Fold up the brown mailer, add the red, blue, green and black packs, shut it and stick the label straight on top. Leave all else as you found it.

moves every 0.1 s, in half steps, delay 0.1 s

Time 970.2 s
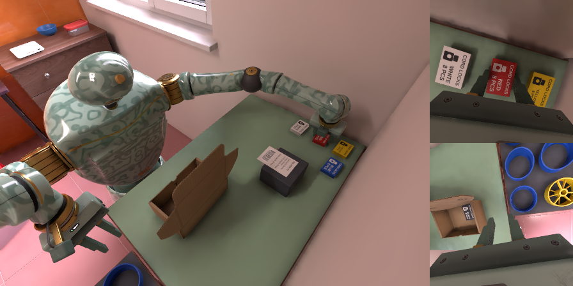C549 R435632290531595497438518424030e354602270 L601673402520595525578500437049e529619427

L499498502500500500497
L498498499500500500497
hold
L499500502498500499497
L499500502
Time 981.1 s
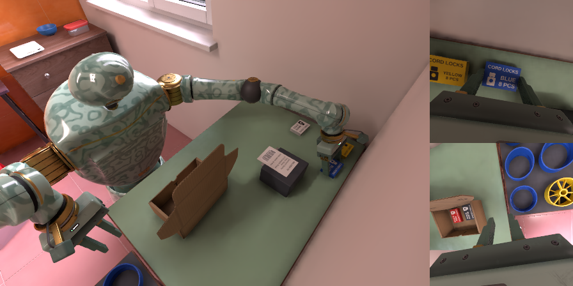C549 R435632290531595497438518424030e354602270 L598673365523594477430500429072e529628423

hold
L497498501500500500497
L497498501500500500497
L499498502500500500497
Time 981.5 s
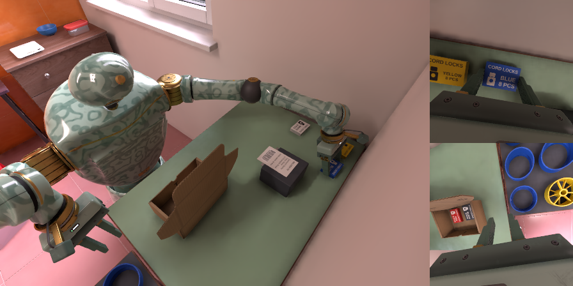C549 R435632290531595497438518424030e354602270 L598673365523595477430500429070e529628423

hold
L500498500500500500497
hold
hold
L499472502
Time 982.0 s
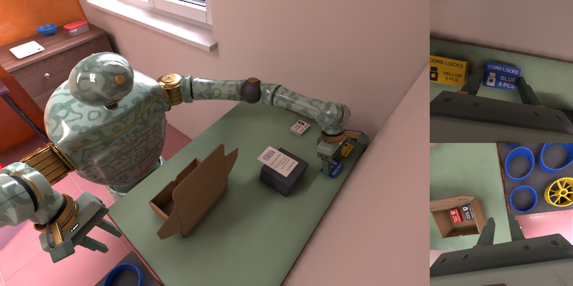C549 R435632290531595497438518424030e354602270 L598673365523595477430500429070e529628423

L498444503
L492414502
L481400504
L452406513
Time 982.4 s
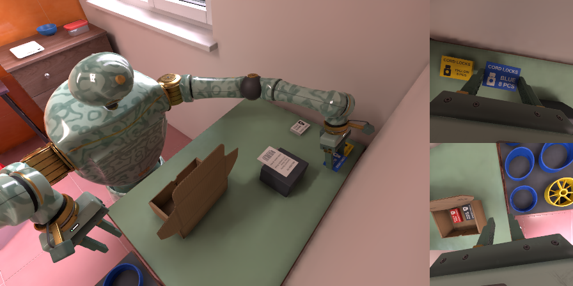C549 R435632290531595497438518424030e354602270 L596658366523594477430500429070e528621423

L422428522500498500500e500472583
L398460528
L384484531502498501500
L379498531502498501500
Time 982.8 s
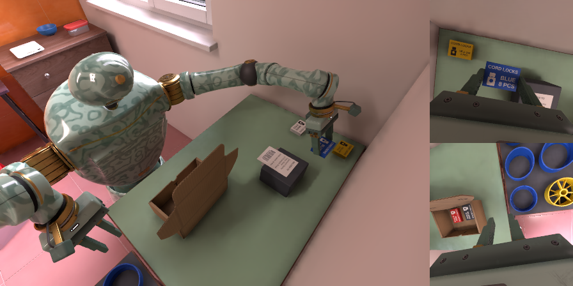C549 R435632290531595497438518424030e354602270 L578648370524594477431500428070e528618441

L379502531
L378502533501498503500
L378502533
L379500531501498503500
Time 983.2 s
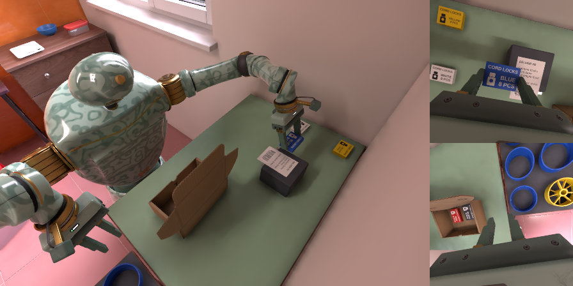C549 R435632290531595497438518424030e354602270 L553648377525594478432501427070e525618456

L380502529
L378502525501498503500
L377502515501498503500
L379502498501498503500
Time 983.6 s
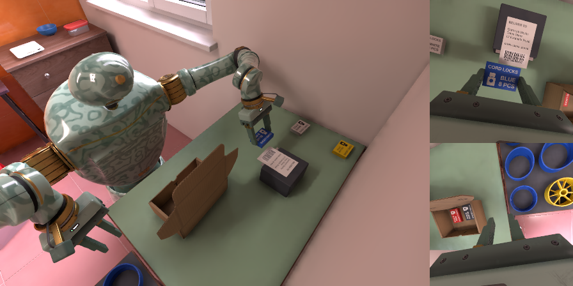C549 R435632290531595497438518424030e354602270 L529648381526594478433501426070e522616463

L382502478501496503500
L391502456
L402502434501498503500
L415502414501498503500
